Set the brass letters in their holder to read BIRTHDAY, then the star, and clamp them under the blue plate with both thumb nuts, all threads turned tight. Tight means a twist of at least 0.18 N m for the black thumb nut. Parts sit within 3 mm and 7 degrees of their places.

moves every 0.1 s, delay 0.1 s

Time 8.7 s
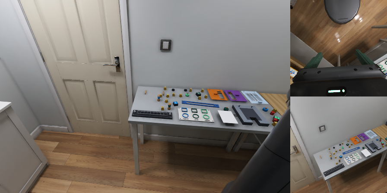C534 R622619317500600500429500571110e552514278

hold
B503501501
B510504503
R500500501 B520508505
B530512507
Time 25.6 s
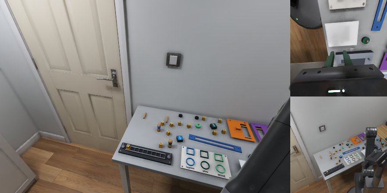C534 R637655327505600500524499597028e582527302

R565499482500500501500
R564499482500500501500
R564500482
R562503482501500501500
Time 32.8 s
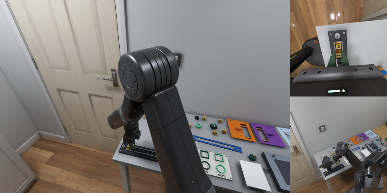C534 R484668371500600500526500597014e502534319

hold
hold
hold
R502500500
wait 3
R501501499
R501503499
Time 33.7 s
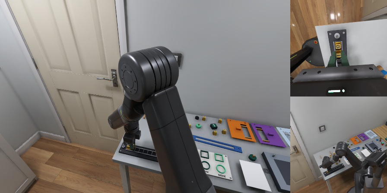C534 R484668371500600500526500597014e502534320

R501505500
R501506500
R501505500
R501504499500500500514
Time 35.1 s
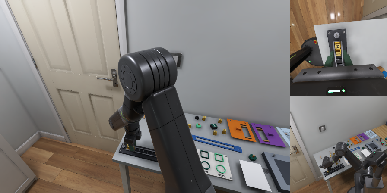C534 R485669371500600500525500597028e503535320

R544466510500482500500
R556475513500478500500
R563487515500477500500
R566496515500476499500
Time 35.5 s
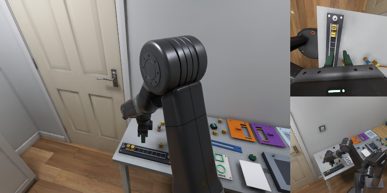C534 R502656375500600500500500600028e516527316

R567500515500476499500
R567500515500476500500
R567500515500477500500
R566500515501477499500
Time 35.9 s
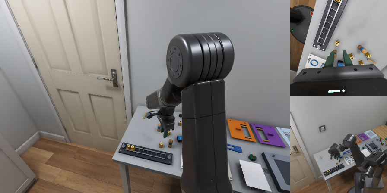C534 R530655382499600500466500594028e529527320

R566500515501476499500
R566500515500476499500
R567500515500476499500
R567500515500476499500
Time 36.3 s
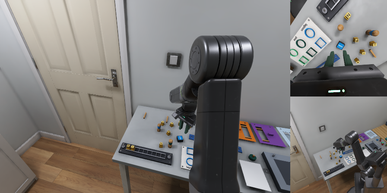C534 R558654388499600500436499577028e542529326

R566500515500476499500
R565501515500477499500
R564503514500477500500
R561506513501477500500
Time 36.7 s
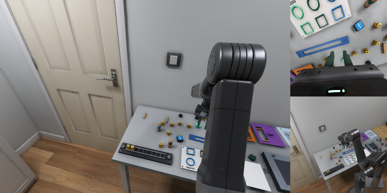C534 R586655395500600500413500550028e555535332

R549517511501480499500
R535526507500484499500
R519524504500490499500
R507516501
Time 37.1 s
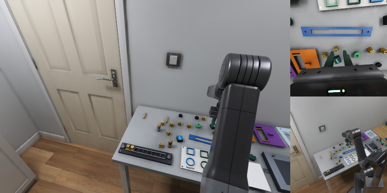C534 R606660400500600500403500525028e568545340

R501507499501499500500
hold
hold
R500499499500500499500
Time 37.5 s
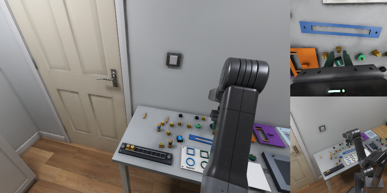C534 R609666400500600500402500519028e570548342

hold
hold
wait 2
R499498499
R499498498
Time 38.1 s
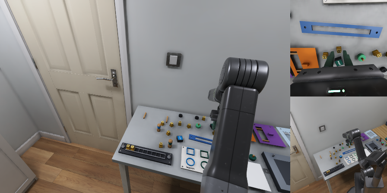C534 R609666400500600500402500519028e569548342

hold
hold
hold
R500504500
R500508501500499501500
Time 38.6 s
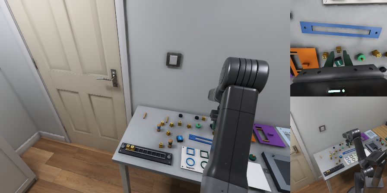C534 R609666400500600500402500519028e569547341

R500513501
R500515500
R500515499
R500510499500500500472
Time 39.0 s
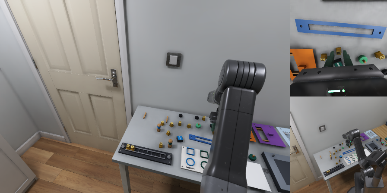C534 R609670401500600500402500518028e570550344

R500505499
hold
hold
hold
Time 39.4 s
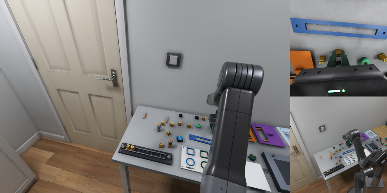C534 R609674401499600500402500518014e571552345

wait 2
R500494498
R500488498
R499474499
R497461499500499500500
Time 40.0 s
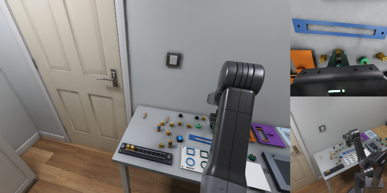C535 R609672401500600500402500518014e570551344

R489455496500495500500
R478458493500490500500
R462470489500485500500
R449484486500481500500
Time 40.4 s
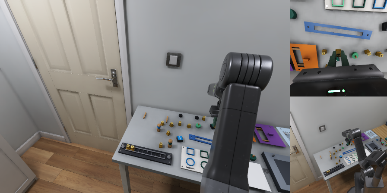C534 R604655400500600500401500511014e565541336

R441494483500479500500
R437498482500478500500
R436499482500478501500
R436499482500478501500
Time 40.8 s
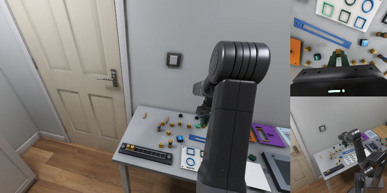C534 R584651394500600500401500485014e552532329

R437499482500479500500
R437499482500479500500
R436499482500479501500
R436499482500478501500
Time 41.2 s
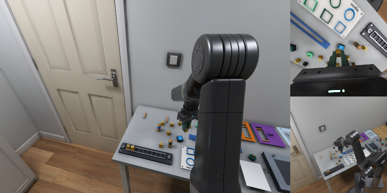C534 R553651386501600500413501451014e539527322

R437499482500478501500
R437499482500479501500
R436499483500479501500
R436501483500478500500
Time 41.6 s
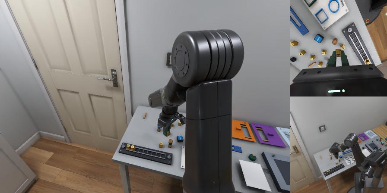C534 R530651380500600500430500428014e527525316

R438509484500479500500
R442518485500479501500
R453529488499482501500
R465535491500485501500
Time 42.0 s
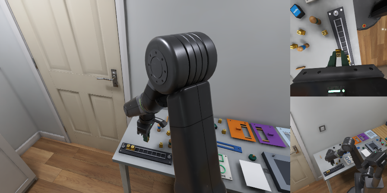C534 R500655372500600500460501408014e515526314

R480529495500491501500
R492517498500496501500
R499507500
R501502500
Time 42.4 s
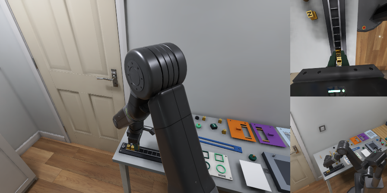C534 R490667369500600500474500403014e506532319

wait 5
R501500500
hold
R501499500
hold
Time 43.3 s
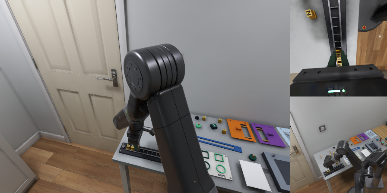C534 R490668370500600500474500403014e505533319

hold
R501501499
R501503499500500499500
R500505499
R500506500
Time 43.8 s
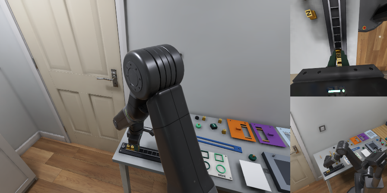C534 R490669370500600500474500403014e505533320

R501506500
R501504500501500500514
R501503499
hold
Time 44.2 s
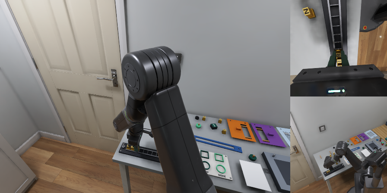C534 R490671370500600500474500403014e504535321

hold
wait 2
R501499500
R502495500500501500500
R503489502
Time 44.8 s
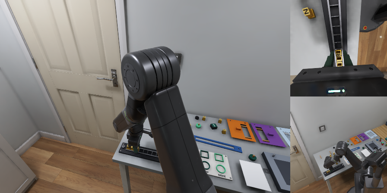C534 R490671370501600501474501403028e504535321

R509476510500503500500
R516466519500507501500
R526466531500510501500
R533473541500511500500
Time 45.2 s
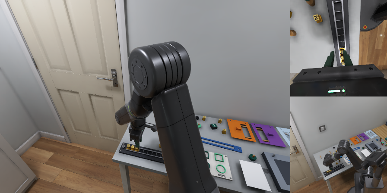C534 R493662374500600500469500405028e509531318

R537485548500512499500
R540495549500513500500
R541500550500513500500
R541500549500512500500
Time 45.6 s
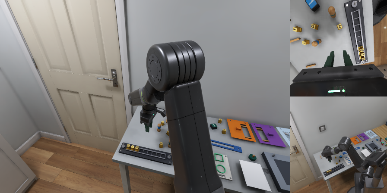C534 R506655391500600500455500411028e518533326

R538503548501512500500
R536508544501512499500
R529519535501510499500
R520526524501508500500
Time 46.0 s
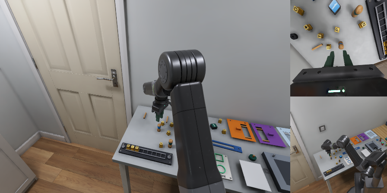C534 R525657414500600500438500422028e525542340

R510523512500505500500
R504514504
R501506500
R500501499501500500500
